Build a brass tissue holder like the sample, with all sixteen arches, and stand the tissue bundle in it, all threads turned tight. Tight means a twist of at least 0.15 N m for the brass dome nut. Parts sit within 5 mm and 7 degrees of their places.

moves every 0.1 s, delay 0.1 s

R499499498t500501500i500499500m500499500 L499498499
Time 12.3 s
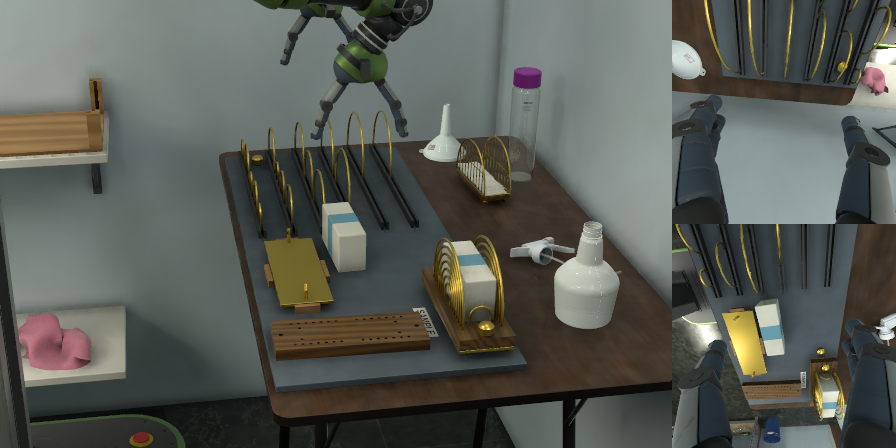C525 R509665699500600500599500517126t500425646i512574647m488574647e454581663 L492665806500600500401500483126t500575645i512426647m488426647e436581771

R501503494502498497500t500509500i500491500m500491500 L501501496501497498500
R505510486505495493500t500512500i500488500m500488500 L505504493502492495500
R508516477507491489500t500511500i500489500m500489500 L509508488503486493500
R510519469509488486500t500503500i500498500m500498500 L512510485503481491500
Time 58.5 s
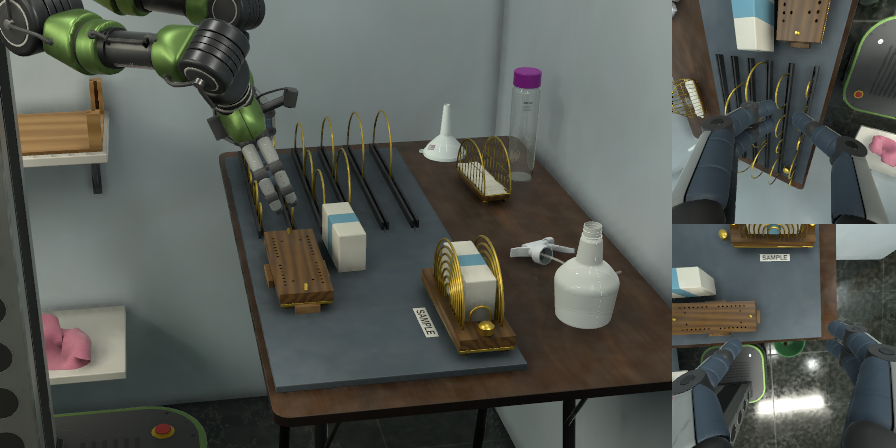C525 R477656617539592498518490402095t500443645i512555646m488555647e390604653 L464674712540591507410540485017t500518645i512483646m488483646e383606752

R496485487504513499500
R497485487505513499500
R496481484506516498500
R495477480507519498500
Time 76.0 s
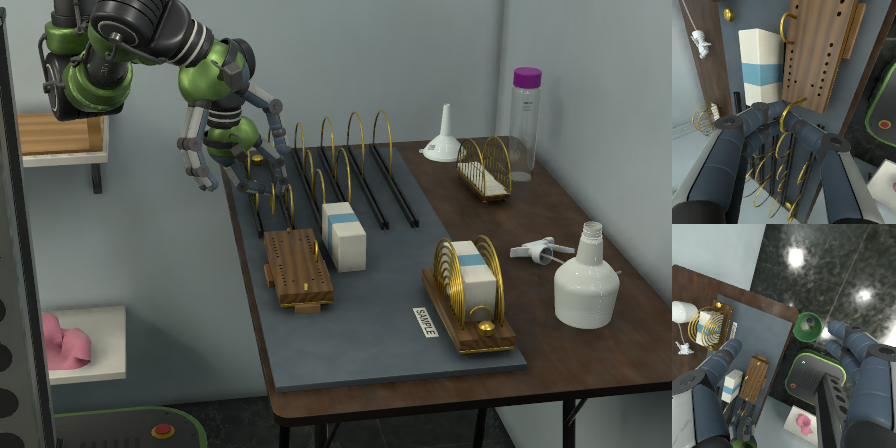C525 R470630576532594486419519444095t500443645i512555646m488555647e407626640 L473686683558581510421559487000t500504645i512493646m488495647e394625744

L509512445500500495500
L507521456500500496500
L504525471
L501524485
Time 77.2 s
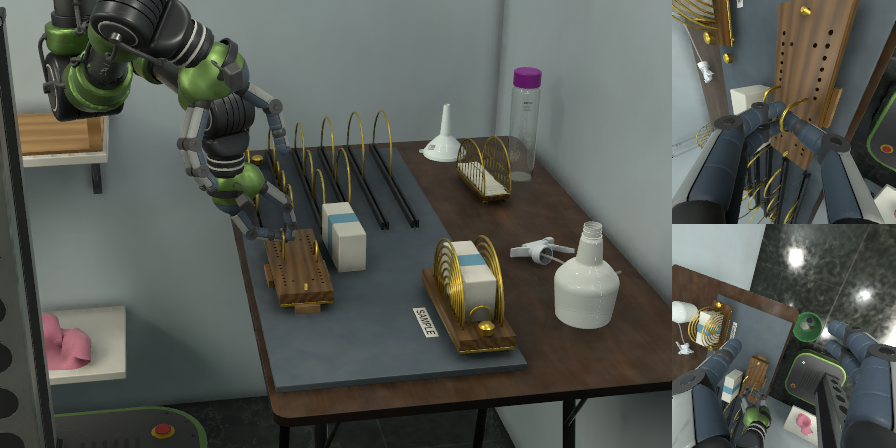C525 R470630576532594486419519444095t500443645i512555646m488555647e407626640 L478697663563577511424564487000t500504645i512493646m488495647e406621726

hold
L497500500500501499500
L496501499
L495502499
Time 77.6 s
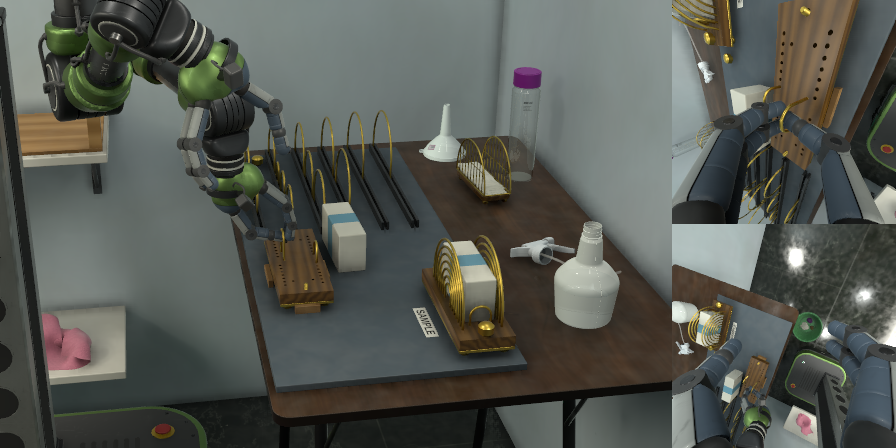C525 R470630576532594486419519444095t500443645i512555646m488555647e407626640 L477697663563577511424564487000t500504645i512493646m488495647e406621727

L495502500500501500500
L496505500
L497508500
L498511501
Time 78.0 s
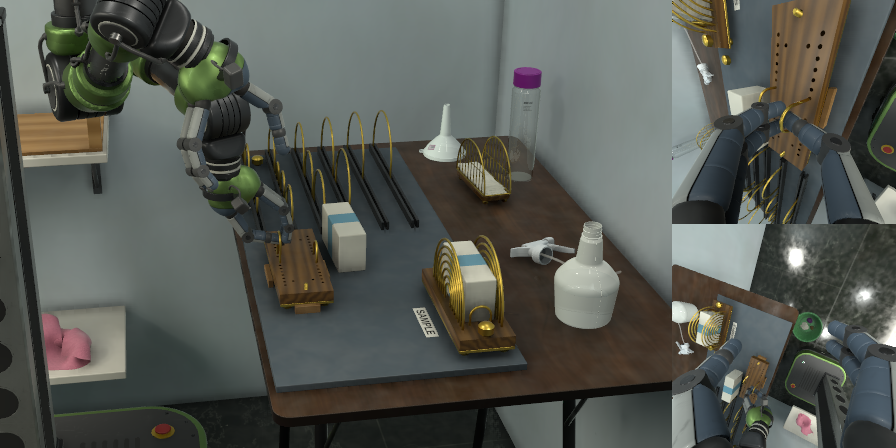C525 R470630576532594486419519444095t500443645i512555646m488555647e407626640 L476698663563577510424564488000t500504645i512493646m488495647e405622727

L499511501
L499508501
hold
hold
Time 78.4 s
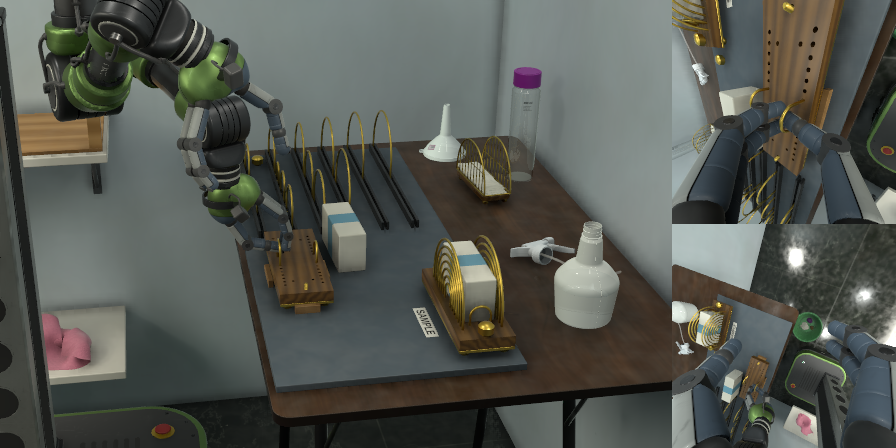C525 R470630576532594486419519444095t500443645i512555646m488555647e407626640 L476701663563577510424564488000t500504645i512493646m488495647e406621726

hold
Lt500498499m500502499
Lt500502499i500498500m500498499
Lt500510501i500493501m500492500
Lt500514500i500489500m500488500
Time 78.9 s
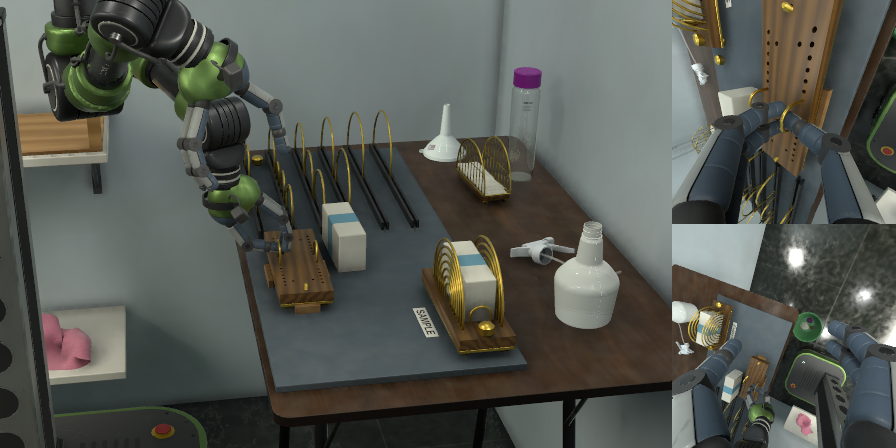C525 R470630576532594486419519444095t500443645i512555646m488555647e407626640 L476702663563577510424564488000t500504645i512493646m488494646e406621726

Lt500512501
Lt500507500i500494500m500493500
hold
hold
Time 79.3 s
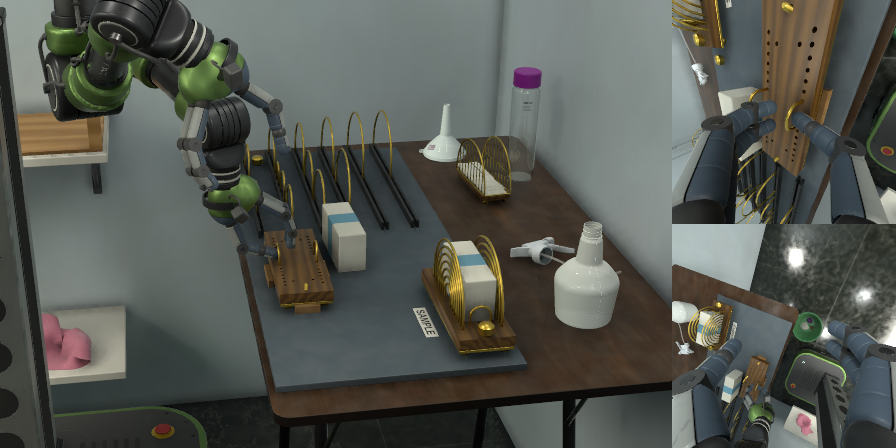C525 R470630576532594486419519444095t500443645i512555646m488555647e407626640 L476702663563577510424564488018t500518646i512483646m488483646e406621726

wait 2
L493492500t500498499i500501500m500501500
L488483501t500494498i500504499m500504499
L486471509500500501500t500498500i500501500m500501500
L489465522500500503500t500496499i500503499m500503499
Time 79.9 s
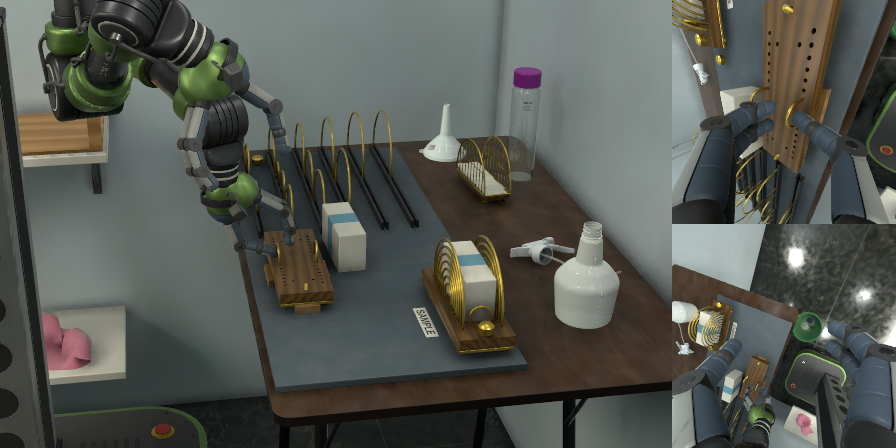C525 R470630576532594486419519444095t500443645i512555646m488555647e407626640 L475700662563577510424564488017t500517645i512483646m488483646e405622727

L491470541499500506500t500503501i500499500m500499500
L491481558499500508500i500499501m500499501
L490491570499500510500i500498501
L489496574499499510500
